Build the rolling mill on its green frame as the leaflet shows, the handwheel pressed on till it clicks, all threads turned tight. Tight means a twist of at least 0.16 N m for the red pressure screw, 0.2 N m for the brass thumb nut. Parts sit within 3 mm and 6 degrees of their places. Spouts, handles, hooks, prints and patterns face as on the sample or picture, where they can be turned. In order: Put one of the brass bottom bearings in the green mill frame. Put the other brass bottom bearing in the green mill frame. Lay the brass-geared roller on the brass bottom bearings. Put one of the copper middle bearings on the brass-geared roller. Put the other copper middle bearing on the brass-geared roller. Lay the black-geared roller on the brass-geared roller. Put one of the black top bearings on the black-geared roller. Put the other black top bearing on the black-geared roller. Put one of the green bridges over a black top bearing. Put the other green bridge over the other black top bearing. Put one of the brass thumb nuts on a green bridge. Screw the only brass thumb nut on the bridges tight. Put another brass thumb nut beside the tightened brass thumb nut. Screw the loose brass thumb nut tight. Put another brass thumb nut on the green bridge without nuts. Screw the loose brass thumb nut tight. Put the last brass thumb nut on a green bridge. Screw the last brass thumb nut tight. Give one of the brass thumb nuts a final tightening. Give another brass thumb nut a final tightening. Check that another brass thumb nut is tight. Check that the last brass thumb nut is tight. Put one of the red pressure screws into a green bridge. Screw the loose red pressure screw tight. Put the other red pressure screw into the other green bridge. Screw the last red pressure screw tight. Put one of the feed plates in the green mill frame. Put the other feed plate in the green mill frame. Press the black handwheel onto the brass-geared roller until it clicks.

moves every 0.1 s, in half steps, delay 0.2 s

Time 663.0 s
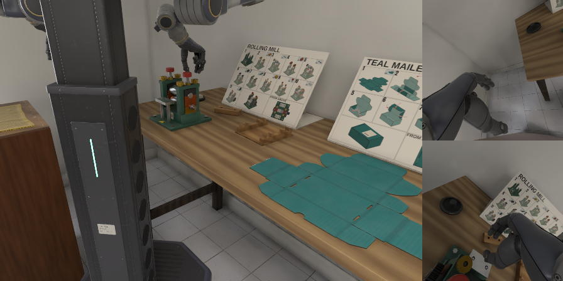C524 R481558556503600501571497571034t515523624i524571625m506572625r490540565l478539559e533485522 L353541549500600500456500410084t515503624i524404626m507404625r490460566l478460559e314493454

R501554589501476502500
R499554588501478502500
R499554588501478502500e483534513
R500554590501476502500e476532518
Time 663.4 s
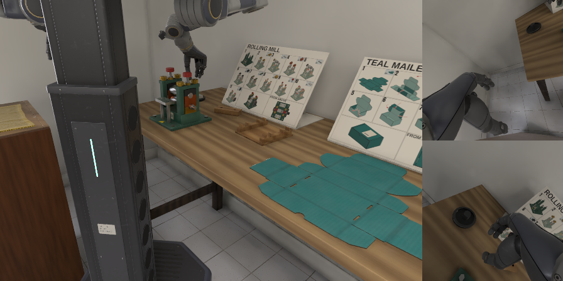C524 R481567574502600501558498581038t515520625i524573625m506573626r490540566l478539559e533491523 L353541549500600500456500410084t515503624i524404626m507404625r490460566l478460559e314493454

R499554588501478502500e470538517
R499552582500480500500e469542515
R500542563500484500500e470536513
R500530542501488502500e479526508
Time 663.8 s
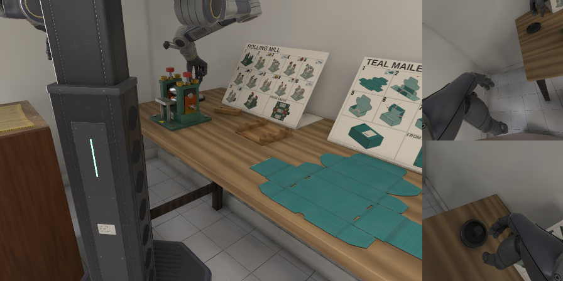C524 R480580596500600500543500590038t515520625i524573625m506573626r490540566l478539559e526500528 L353541549500600500456500410084t515503624i524404626m507404625r490460566l478460559e314493454

R501516518
R502506501502498499500
R501500498
hold
